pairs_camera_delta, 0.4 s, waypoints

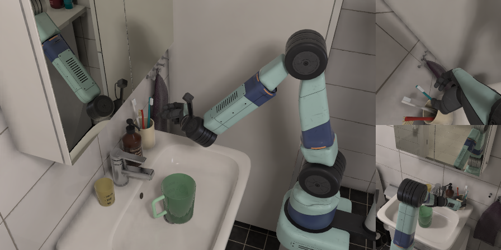R -85 -45 1403, -85 -2 52, 48 -43 77, 26, tips 15 26 124, 24 67 125, 6 67 125, -10 40 66, -21 39 60. Camera 1015, 0 -77 -64

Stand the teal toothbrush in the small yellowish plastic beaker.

position x=-44 y=-4 z=+27 rotation rx=+0.9 ry=+0.3 rz=+1.5 grip=+1 thumb thumb_x=+0 thumb_y=-1 thumb_z=+0 index index_x=+0 index_y=+0 index_z=+0 middle middle_x=+0 middle_y=+0 middle_z=+0 little little_x=-1 little_y=+0 little_z=-1
